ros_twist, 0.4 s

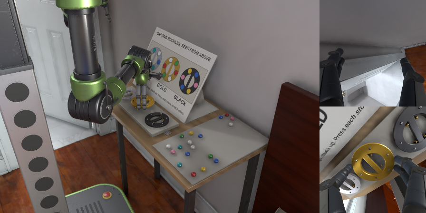R 345 58 56, 0 0 -100, -48 -88 0, 95, tips 0 -56 145, 12 56 147, -12 56 146. L 452 761 259, 41 63 -66, -16 -66 -73, 126, tips 0 75 145, 12 -74 147, -12 -74 147. Base. Camera -102 -991 749, 38 75 -54, 89 -45 -1

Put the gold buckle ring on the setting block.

right_twist: {linear: {x: -0.008, y: 0.003, z: -0.015}, angular: {x: 0.00, y: 0.00, z: 0.00}}
right_gripper: {position: 0.080}
right_thumb: {thumb_x: 0.000, thumb_y: 0.000, thumb_z: 0.000}
right_index: {index_x: 0.000, index_y: 0.000, index_z: 0.000}
right_middle: {middle_x: 0.000, middle_y: 0.000, middle_z: 0.000}
left_twist: {linear: {x: 0.000, y: 0.000, z: 0.000}, angular: {x: 0.00, y: 0.00, z: 0.00}}
left_gripper: {position: 0.126}
left_thumb: {thumb_x: 0.000, thumb_y: 0.000, thumb_z: 0.000}
left_index: {index_x: 0.000, index_y: 0.000, index_z: 0.000}
left_middle: {middle_x: 0.000, middle_y: 0.000, middle_z: 0.000}
cmd_vel: {linear: {x: 0.000, y: 0.000}, angular: {z: 0.000}}
